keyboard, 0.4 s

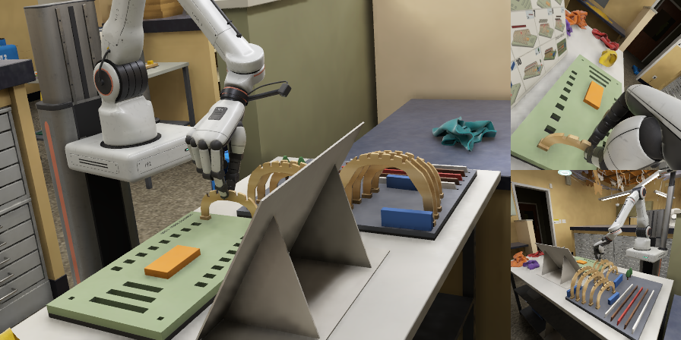R -111 470 1345, -3 100 -5, -57 -6 -82, 0, tips 21 57 176, 23 78 178, 9 65 89, -14 61 80, -31 59 72. Base. Camera 575, -3 31 95, 100 10 0

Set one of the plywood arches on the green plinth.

> d1 f7 w2 k1 thumb 1 -1 0
